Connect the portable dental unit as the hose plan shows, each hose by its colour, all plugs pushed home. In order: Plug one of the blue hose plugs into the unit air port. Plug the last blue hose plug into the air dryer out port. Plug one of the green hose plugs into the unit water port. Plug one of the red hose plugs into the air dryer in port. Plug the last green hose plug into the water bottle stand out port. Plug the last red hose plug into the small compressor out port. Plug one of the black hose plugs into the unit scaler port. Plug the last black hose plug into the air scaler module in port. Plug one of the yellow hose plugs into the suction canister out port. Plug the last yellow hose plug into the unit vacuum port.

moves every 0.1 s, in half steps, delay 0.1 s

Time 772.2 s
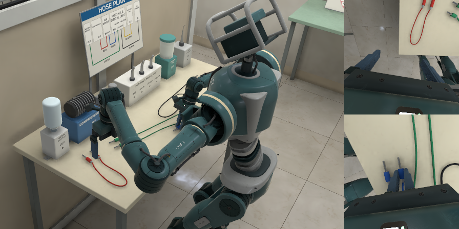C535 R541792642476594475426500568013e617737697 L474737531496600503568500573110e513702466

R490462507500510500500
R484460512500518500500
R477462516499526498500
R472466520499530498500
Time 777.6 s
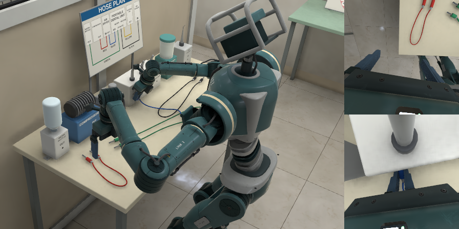C535 R487784685466592520552500585013e580738687 L474737531496600503568500574106e512702466

R513478493 L522514534501476502460
R525462494 L522516544502470503460
R541450495499498498500 L522518554502464503460
R560448501496496495500 L521520556502462503460
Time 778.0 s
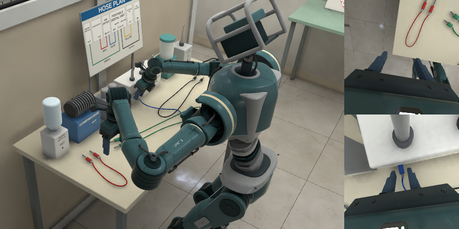C535 R491779684466592521552500585030e582737689 L479740538494600503553501585070e510700468

R576450506495496494500 L518520559502462503500
R591454513496496491500 L517520561501462504500
R597460518495494489500 L520520565501462504500
R600462522493492487500 L523520565502462506500e450468561
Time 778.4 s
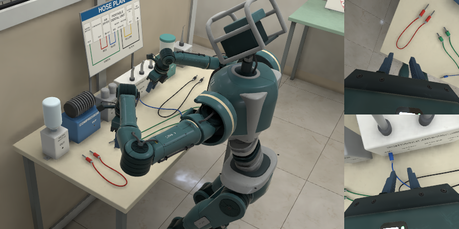C535 R509767685470594517549500587030e598732697 L483745553490599501523501597035e497693479

R600462522493492487500 L524518564502462506500e453464568
R600462522495494489500e584460523 L524518564501462504500
R600464522495494489500 L523518562501462504500
R600462522493494487500 L529520558501462504500
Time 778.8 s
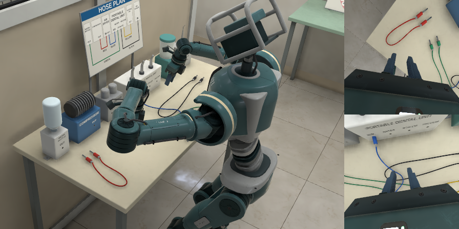C535 R529760689476596512545500589030e612726702 L488749566486599499498501600030e489687492

R601462520493494487500 L536520553501462504500
R601462520495494489500 L542518544501462504500
R600462522495492489500 L549518536501464504500
R600462522493492487500 L553520533500464503500
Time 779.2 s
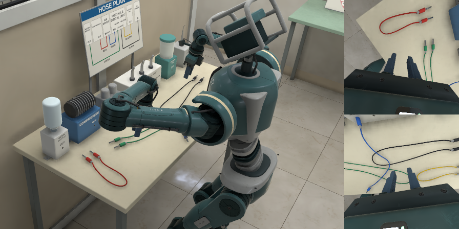C535 R551751694484598507541500591030e631716703 L496753578484599494470501595030e481684511

R598462520495494489500 L556520533498462504500
R588466520497494490500 L557520531498462504500
R576470516497494490500 L557518531498462504500e500498589
R553478511 L553520533498462504500
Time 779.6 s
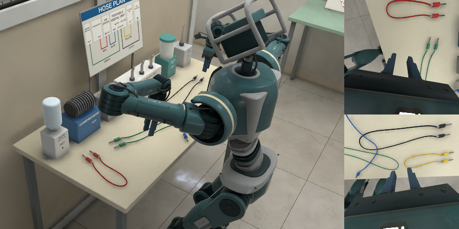C535 R572743699492600504536500593030e650701697 L508758585483598488444501583030e478684530

R533486508498498497500 L553520536498462504500
R515496504 L548520539497462502500
R506500501 L543520543497462502500
L540520545497462502500
